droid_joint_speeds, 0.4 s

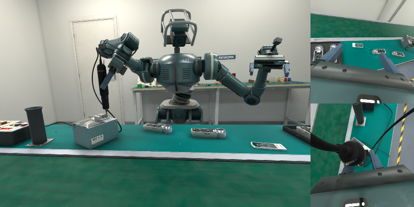R joints 117 30 -110 86 -98 100 -68, 556 -253 977, 26 -50 -82, -89 -46 1, 42. L joints -3 48 54 130 -97 89 -1, 382 412 1002, 83 -28 -48, -28 -96 8, 110. Torso joints 267. Base. Camera 1145 102 1019, -96 -23 -19, -23 97 -4

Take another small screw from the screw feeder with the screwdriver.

[0.00, 0.00, 0.00, 0.00, 0.00, 0.00, 0.00, 0.61, 0.00, 0.00, 0.00, 0.00, 0.00, 0.00, 0.00, 0.00, 0.000, 0.000, 0.000, 0.000]
